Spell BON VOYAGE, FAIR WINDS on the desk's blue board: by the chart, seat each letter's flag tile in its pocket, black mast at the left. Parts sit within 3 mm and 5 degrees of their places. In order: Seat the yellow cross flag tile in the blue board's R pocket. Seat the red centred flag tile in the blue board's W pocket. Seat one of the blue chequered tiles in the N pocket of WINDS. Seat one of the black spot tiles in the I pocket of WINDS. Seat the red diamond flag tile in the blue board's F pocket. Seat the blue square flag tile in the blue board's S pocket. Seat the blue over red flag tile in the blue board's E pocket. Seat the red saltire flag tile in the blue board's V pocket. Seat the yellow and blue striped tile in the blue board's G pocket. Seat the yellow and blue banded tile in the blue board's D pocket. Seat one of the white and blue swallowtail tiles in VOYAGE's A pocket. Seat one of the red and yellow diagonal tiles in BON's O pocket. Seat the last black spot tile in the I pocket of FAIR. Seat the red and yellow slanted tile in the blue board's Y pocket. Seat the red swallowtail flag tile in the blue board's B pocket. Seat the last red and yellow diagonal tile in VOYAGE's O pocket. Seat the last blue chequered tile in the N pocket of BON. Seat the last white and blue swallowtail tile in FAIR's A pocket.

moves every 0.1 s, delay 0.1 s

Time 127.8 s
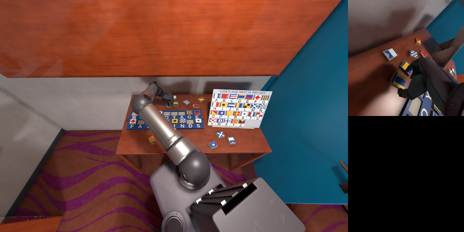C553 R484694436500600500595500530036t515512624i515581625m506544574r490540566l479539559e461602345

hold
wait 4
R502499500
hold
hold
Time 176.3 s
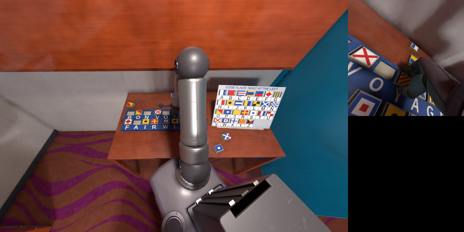C553 R497678397499600501498499600025t514518624i514570625m507545562r490543556l478542551e511546335

R501497499t500496500i500504500
R501491499t500493500i500511500m500499503r500499502l500499501
R503483500i501511500m500499506r500497503l501497503
R510475504500501499500t501498500i501507500r500498506l501498505
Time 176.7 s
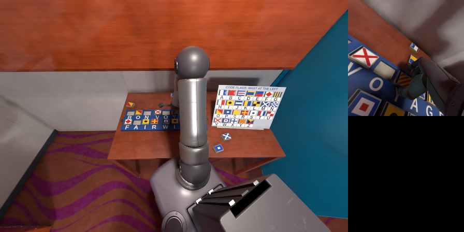C553 R497676396499600500498500600036t514511624i514580625m507544565r490542558l478540552e510545332

R520470508500501496500m500500506r500499504
R536473515500502493500i500499500m500500506l500500502
R551480521500502489500r500500502l500500502
R563489526499503487500m500499503r500500502
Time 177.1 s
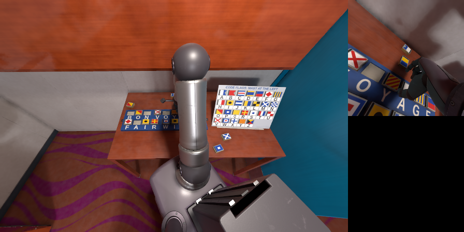C553 R505668400504600500499500600036t515512624i515582625m507544572r490541562l479539556e509541327

R570495529499504486500r500500502
R572499529499504485500r500500502l500500502
R573503529500504485500r500500502
R567508527500503486500r500500502
